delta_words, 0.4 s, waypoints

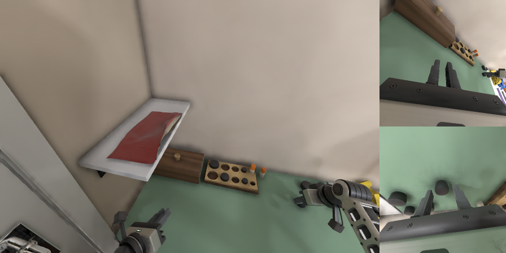R 463 582 315, 2 93 38, -100 0 5, 46. L -86 522 242, 45 37 81, 84 -49 -24, 15. Base. Head 0 34. Camera 614, 0 56 83, 100 0 0

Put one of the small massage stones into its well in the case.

R down 4 L right 1 down 1 tipaway 0 B499500500 E501500
